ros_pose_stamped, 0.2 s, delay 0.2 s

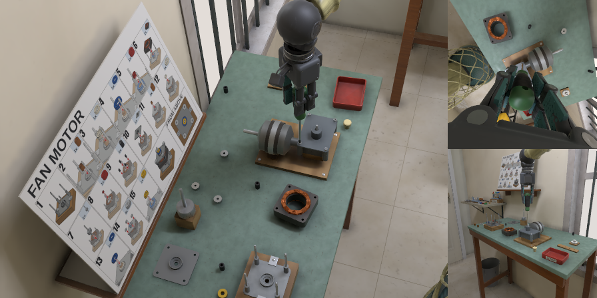R 683 -68 243, -1 0 -100, 76 -65 -1, 31. Camera 446 786 1278, 27 -53 -80, -93 -34 -9
pose: {position: {x: 0.6830, y: -0.0683, z: 0.2429}, orientation: {x: -0.909, y: -0.416, z: 0.004, w: 0.002}}
gripper: {position: 0.0306}

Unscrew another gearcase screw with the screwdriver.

pose: {position: {x: 0.6840, y: -0.0700, z: 0.2503}, orientation: {x: -0.975, y: -0.224, z: 0.005, w: 0.003}}
gripper: {position: 0.0197}
